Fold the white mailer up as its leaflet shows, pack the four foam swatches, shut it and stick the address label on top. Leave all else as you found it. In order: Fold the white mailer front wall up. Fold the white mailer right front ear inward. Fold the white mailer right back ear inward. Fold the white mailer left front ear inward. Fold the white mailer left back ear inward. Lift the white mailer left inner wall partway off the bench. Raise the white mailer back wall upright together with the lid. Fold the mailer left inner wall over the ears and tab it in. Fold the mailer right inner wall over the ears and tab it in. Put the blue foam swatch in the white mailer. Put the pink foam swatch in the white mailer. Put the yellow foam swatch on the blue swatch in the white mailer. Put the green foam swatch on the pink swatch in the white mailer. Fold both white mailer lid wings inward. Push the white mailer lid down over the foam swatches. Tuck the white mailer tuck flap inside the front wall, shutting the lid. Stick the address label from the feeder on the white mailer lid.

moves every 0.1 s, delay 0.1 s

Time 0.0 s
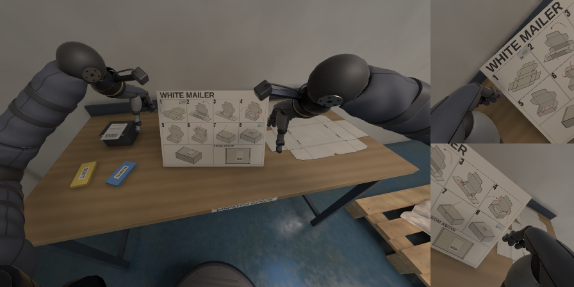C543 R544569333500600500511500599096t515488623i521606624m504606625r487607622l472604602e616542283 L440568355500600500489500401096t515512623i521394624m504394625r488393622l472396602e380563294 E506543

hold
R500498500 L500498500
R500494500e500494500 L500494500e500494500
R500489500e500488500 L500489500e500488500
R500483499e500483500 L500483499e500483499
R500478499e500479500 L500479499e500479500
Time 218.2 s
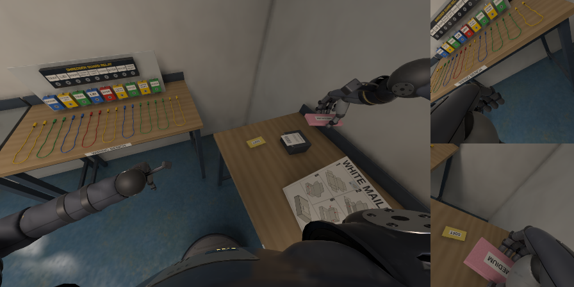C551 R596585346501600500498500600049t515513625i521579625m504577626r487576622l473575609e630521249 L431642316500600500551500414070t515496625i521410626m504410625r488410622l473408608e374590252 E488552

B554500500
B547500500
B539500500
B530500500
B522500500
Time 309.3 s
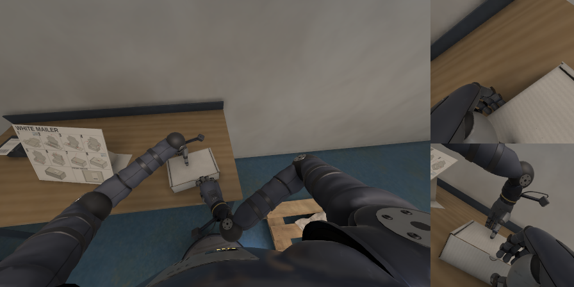C551 R483652308464583543474447581026t515526624i521567625m504567626r487567621l473570609e575604306 L461660353507598479530478407062t514493624i521415626m504415626r487414621l473412610e412607278 E488552

Ll499500500
R500501501 Lt502496501
Ll500501500
Lt502496500
R504497501 L499499499
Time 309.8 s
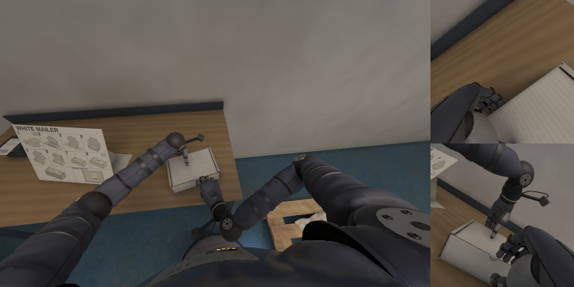C551 R483652308464583543474447581026t515526624i521567625m504567626r487567621l473570609e575604306 L461659353507598479530478407062t514493625i521415626m504415626r487414621l472413609e412607278 E488552

R521488506499501500500 L495478498t502495500
R538480511498503499500e537476503 L490457495501500501500
R546481515495506496500e541470503 L480457480t500501500
R548487518492509493500e539470500 L472469464500502500500t499496500i500504500m500505500r500505500l500506500
R547491520490511492500e537470497 L470478457499509500500i500510500
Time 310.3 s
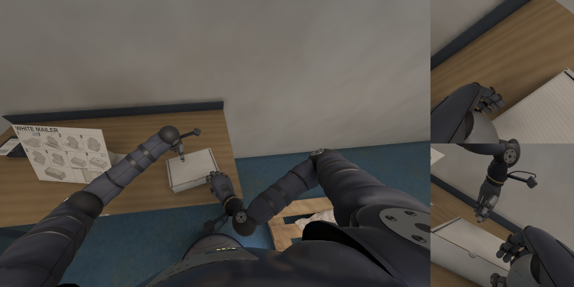C551 R499645313470587540477453585026t515526624i521567625m504567626r487567621l473570609e591593306 L454645347506598480530479407058t516489625i521415626m504415626r487415621l472413609e400604273 E488552

R545492521489512491500e534469495 L474482458498517500500i500506500m500505500r500505500l500506500
R546492522488513491500e532468493 L482487464497523500500t500496500i500505500m500505500r500505500l500505500
R548493523488513491500e531468491 L489490471497527500500i500502500m500505500r500505500
R548494523489512491500e529468489 L493492474497528500500i500503499m500501499
R543494521490511492500 L494493477497525500500t500490498i500507499m500503499
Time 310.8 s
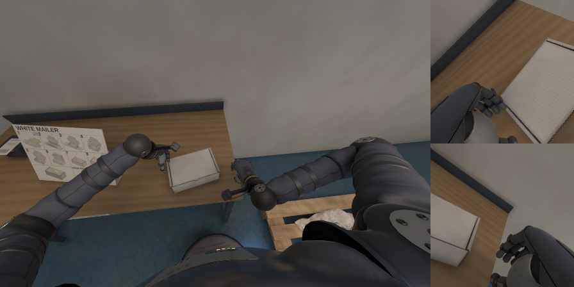C551 R526642324492597524492475597026t515526624i521567625m504567625r487567621l473570609e609575302 L444637328498597476494476403044t515483625i521424626m504424626r487423621l472422609e383597261 E488552

R525496512494507495500 L496496486498515499500t500498500i500502500m500502500
R508498503 L498499495t500501500i500498500m500501500
R500500500 L499500500
Li500498500m500499500
hold
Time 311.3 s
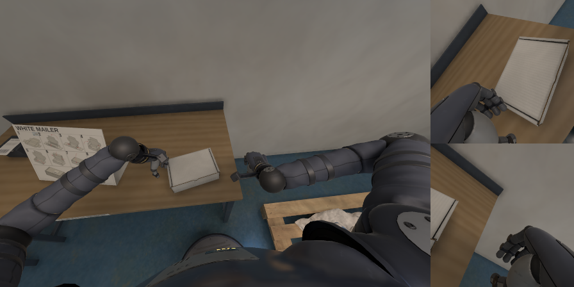C551 R535640328499598517499483598026t515526624i521567625m504567625r487567621l473570609e613571300 L442635323494597475476474406041t515481624i521425625m504425625r487424621l472422609e380595258 E488552

hold
hold
L501500500
hold
L500500500
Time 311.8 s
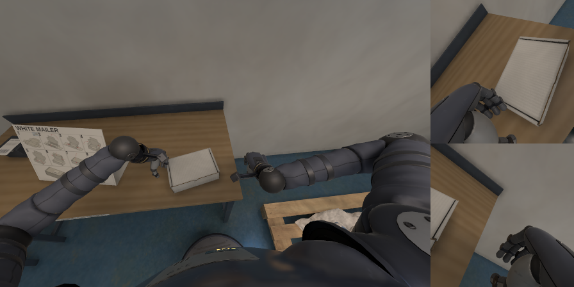C551 R535641328499598518499482598026t515526624i521567625m504567626r487567621l473570609e613572300 L443635323494597475476474406041t515481624i521425625m504425625r487424621l472422609e380595259 E488552

hold
hold
B500500501
B500500506
B500500514
R500500500 B500500522
